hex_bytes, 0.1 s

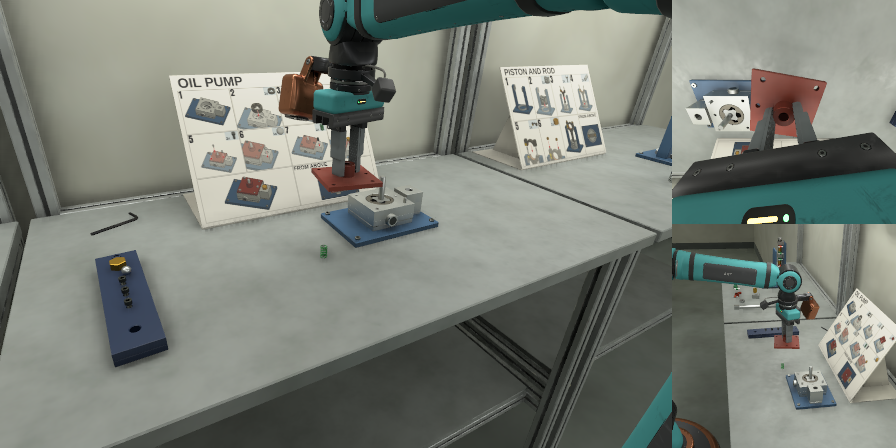R 24 216 642, -1 100 0, -73 -1 -68, 26. Camera 375, 2 45 89, 100 -3 0

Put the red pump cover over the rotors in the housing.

7BF6B78017FD8037AAFFF
